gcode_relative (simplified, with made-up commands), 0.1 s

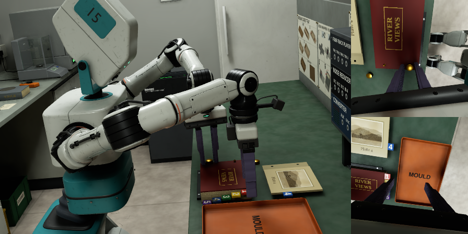R 503 -292 102, 1 0 -100, 1 -100 0, 96. L 399 -8 54, 0 0 -100, -98 -21 -1, 31. Camera 443 -1336 608, -10 95 -29, 99 7 -11

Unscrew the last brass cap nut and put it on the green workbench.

T2 G91 G1 X-0.2 Y-0.1 Z0.4 A-0.1 B0.0 C-12.9 S30.7
